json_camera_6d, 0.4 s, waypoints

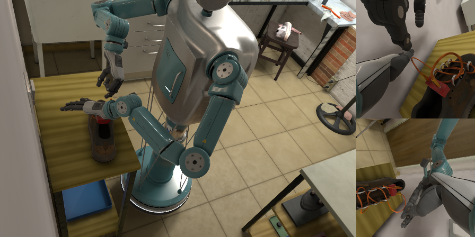R -268 -105 1028, -64 68 36, 57 73 -38, 28, tips 15 17 124, 15 76 126, 6 43 74. L -323 8 1062, -37 52 77, 91 38 17, 29, tips 55 -104 74, 27 -143 97, 4 -153 102. Base. Camera 1010, 23 -65 -73
{"right": {"position": [-0.268, -0.105, 1.028], "rotation": [0.522, 0.040, 0.852, 0.565, 0.732, -0.380], "gripper": 0.028, "thumb": [0.015, 0.017, 0.124], "index": [0.015, 0.076, 0.126], "middle": [0.006, 0.043, 0.074]}, "left": {"position": [-0.323, 0.008, 1.062], "rotation": [0.204, -0.764, 0.612, 0.908, 0.382, 0.174], "gripper": 0.029, "thumb": [0.055, -0.104, 0.074], "index": [0.027, -0.143, 0.097], "middle": [0.004, -0.153, 0.102]}, "base": [0.000, 0.000, 0.000]}

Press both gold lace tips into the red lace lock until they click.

{"right": {"position": [-0.291, -0.158, 1.021], "rotation": [0.509, 0.065, 0.858, 0.572, 0.720, -0.393], "gripper": 0.028, "thumb": [0.015, 0.017, 0.124], "index": [0.015, 0.076, 0.126], "middle": [0.006, 0.043, 0.074]}, "left": {"position": [-0.314, -0.008, 1.107], "rotation": [0.034, -0.783, 0.622, 0.877, 0.322, 0.356], "gripper": 0.029, "thumb": [0.055, -0.104, 0.074], "index": [0.027, -0.143, 0.097], "middle": [0.004, -0.153, 0.102]}, "base": [0.000, 0.000, 0.000]}
